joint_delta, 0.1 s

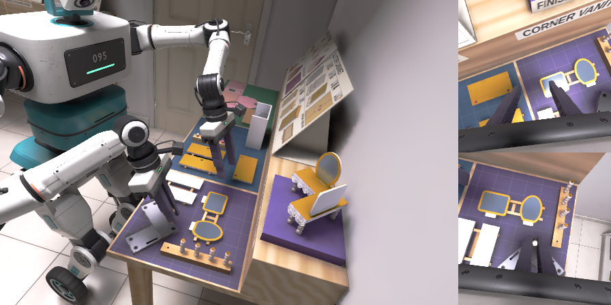R joints 57 40 -59 118 -127 94 49, 487 -146 871, 37 10 -92, 25 -97 0, 11. L joints 104 21 -107 95 -97 71 74, 546 64 914, 35 0 -94, -2 -100 -1, 67. Torso joints 327. Base. Camera 734 -554 1441, -24 77 -59, 91 40 15

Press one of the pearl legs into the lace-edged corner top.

R486496489486477477495489 B500500500
